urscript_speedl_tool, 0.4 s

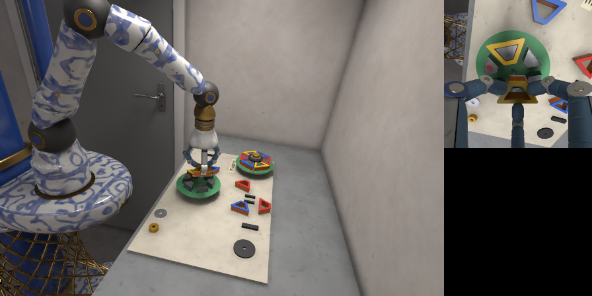R -29 459 707, 0 100 0, 93 0 -38, 32, tips 0 -25 133, 20 11 133, -21 12 133. Base. Camera 561, 4 47 88, 100 -8 0

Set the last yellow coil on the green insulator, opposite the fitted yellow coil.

speedl(in_tool([-0.063, 0.027, 0.051, 0.02, 0.00, -0.36]), a=5)
rq_move(225)
set_thumb([0.000, 0.005, -0.005])
set_index([-0.005, -0.003, -0.005])
set_middle([0.005, -0.003, -0.007])
set_base([0.000, 0.000, 0.000])
